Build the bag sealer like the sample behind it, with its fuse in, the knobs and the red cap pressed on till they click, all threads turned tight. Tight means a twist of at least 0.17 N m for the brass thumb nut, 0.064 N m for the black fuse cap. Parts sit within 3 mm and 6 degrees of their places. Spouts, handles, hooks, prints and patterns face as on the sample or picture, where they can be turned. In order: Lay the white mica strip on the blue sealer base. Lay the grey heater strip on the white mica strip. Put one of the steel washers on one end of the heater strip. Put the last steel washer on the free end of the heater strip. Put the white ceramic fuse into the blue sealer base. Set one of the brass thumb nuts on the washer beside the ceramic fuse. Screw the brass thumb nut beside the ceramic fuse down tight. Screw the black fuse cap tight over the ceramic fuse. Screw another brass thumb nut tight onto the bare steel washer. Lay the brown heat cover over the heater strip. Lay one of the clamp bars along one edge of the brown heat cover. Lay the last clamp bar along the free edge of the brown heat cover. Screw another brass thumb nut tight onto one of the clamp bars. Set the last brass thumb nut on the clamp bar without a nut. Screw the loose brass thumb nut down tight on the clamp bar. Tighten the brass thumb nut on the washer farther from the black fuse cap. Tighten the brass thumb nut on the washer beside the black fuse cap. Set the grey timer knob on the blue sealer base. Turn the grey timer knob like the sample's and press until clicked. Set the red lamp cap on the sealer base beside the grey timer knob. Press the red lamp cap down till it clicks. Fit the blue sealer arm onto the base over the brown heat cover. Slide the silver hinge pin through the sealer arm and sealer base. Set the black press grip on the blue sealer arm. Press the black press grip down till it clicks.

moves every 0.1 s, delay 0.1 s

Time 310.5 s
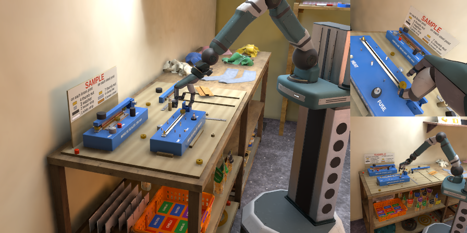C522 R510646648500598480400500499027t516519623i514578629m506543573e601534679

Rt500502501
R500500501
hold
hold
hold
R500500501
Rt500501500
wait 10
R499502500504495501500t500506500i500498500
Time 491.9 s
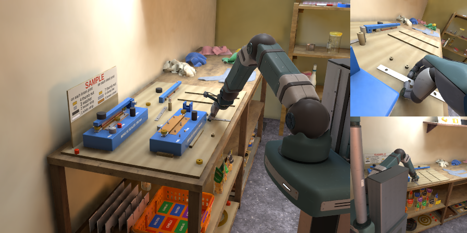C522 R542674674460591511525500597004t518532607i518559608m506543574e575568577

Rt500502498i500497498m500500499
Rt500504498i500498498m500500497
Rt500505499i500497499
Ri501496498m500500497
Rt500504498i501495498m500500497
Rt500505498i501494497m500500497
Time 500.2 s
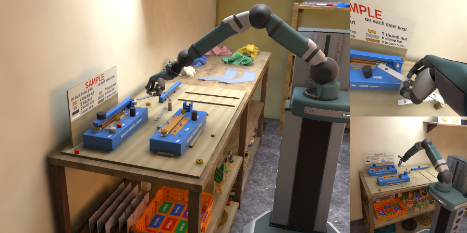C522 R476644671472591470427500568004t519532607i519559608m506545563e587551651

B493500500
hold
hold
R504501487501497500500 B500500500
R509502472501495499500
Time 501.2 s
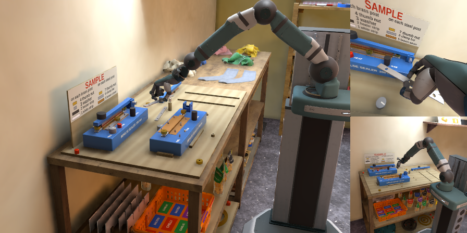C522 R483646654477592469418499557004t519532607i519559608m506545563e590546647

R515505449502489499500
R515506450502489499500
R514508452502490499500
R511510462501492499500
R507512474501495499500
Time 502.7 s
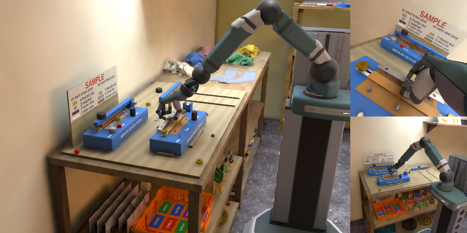C522 R493655621488595472405497530004t519532607i519559608m506545563e591544634

R500505500
hold
hold
Rt500507496i501493496
Rt500502499i500497499
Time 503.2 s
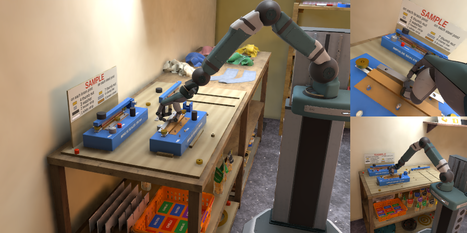C522 R493656621488595473405497530004t518532607i519559608m506545563e590545634

Rt500499500i500501500
Rt500496500i500503500
Rt500495501i500505500
Rt500498500i499505500m500499504
Rm500498507
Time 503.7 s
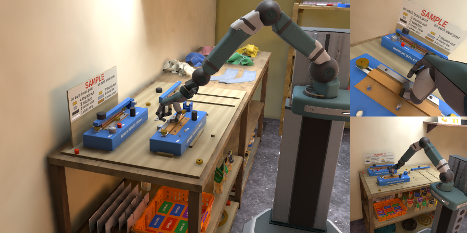C522 R493656621488595473405497530009t518529607i519562608m506545563e590545634

Rm500498507
Rm500500506
R500496500t499501499m500501504
R500491500m500501503
R500482500
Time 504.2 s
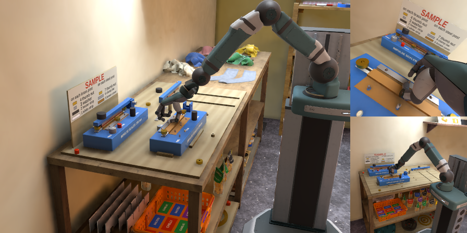C522 R493656621488595473405497530010t518529607i518565608m506543572e590545634

R500476500i500499499
R501475500
R501479500
R500487500
hold
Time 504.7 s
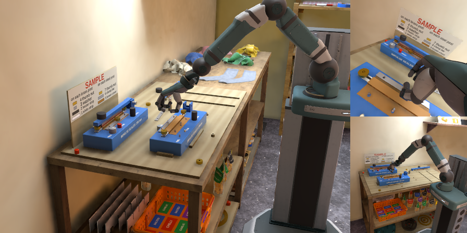C522 R494645622488595473405497530009t517530606i518564607m506544574e596540635

hold
hold
B497500500
B489500499
B478500498
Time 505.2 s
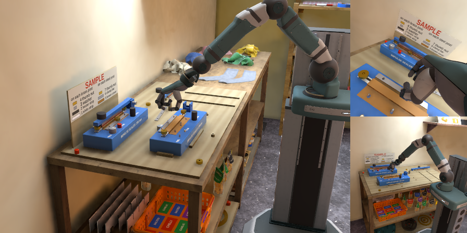C522 R494644622488596473405497530009t517530606i518564607m506544574e596539635

B466500498
B455500497
B447500497
B441500496
B436500495
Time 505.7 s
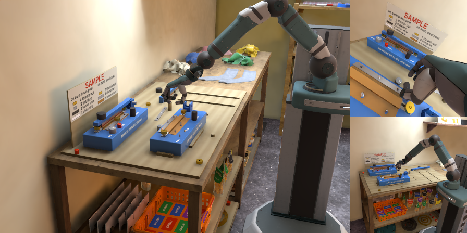C522 R500644645488595473405497531009t517530606i518564607m506544574e602539654

B432500495
B432500495
B435500495
B439500495
B445500496
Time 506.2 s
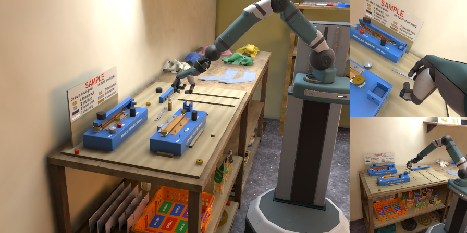C522 R511644681488595473405497532009t517530606i518564607m506544574e612539688

B453500496
B464500497
B475500498
B486500499
hold
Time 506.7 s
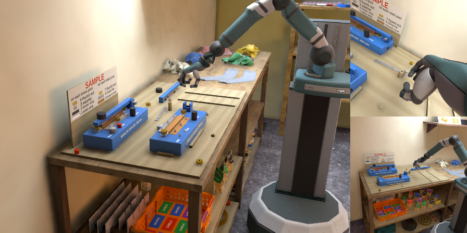C522 R517644702487595473406497533009t517530606i518564607m506544574e620539710

hold
hold
hold
hold
R490506496500500500500t500498500i500502500
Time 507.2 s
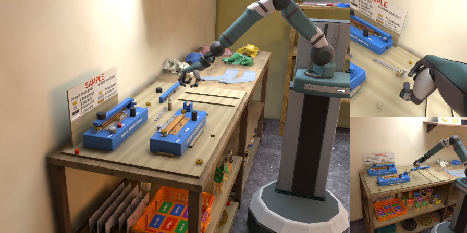C522 R517644702487595473406497533009t517530606i518564607m506544574e620539711

R480513491500499500500
R470520487499499499500
R465523485499499499500
R463525484499499500500
R463525484499499500500
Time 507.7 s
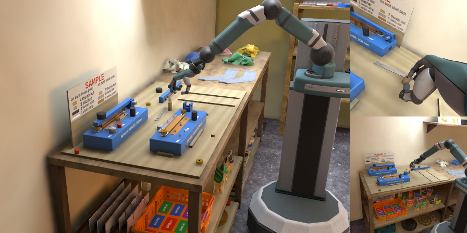C522 R504653696489595472405499532012t517528606i518566608m506544574e611550709

R463525486499499500500
R464523486499499500500
R470520488
R477515491
R487507495
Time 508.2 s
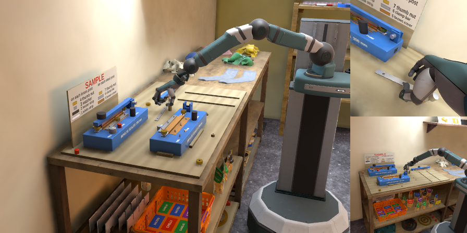C522 R486665689491595470405500530012t517528606i518566608m506544574e598572706

hold
R500499500500500500500
hold
hold
R500508500
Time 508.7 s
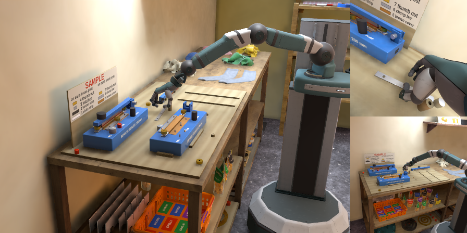C522 R484666688491595470405500530012t517528606i518566608m506544574e596578705

R500516500
R500518500
R500514500
R501510500
R500507500
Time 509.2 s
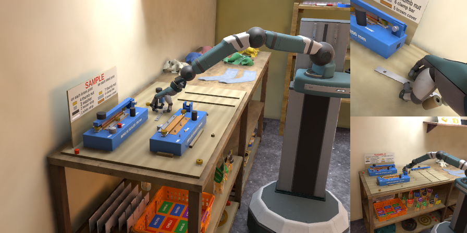C522 R484673688491595470405500530012t517528606i518566608m506544574e595582705

R500504500
hold
R500500500
hold
Rt500504500i500495500
hold
Rt500504500i500495500
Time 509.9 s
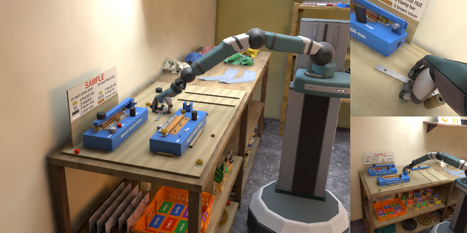C522 R484674688491595470405500530011t517528606i518565608m506544574e595583705

Rt500503500i500495500
Ri501495500
Rt500497500i501495500
Rt500501499i500497498
Rt501506497i501495496m500500497
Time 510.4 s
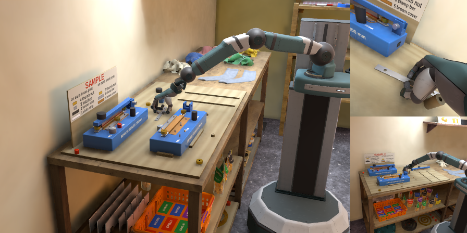C522 R484674688491595470405500530005t518531606i519558608m506544574e595583705

Rt501510496i501494495
Ri502492495m500500497
Rt501509496i502490495m500500497
Rm500500497
Rm500500497
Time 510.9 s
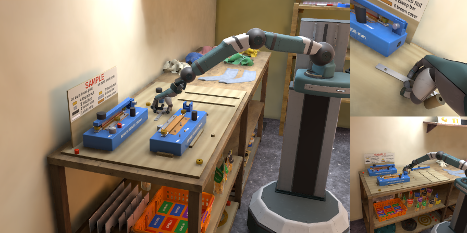C522 R484674688491595470405500530004t518533606i519559608m506544570e595583705

R500500500
R500497499m500500497
R499494498
R496489495500499501500t500509495m500500497
R493484491
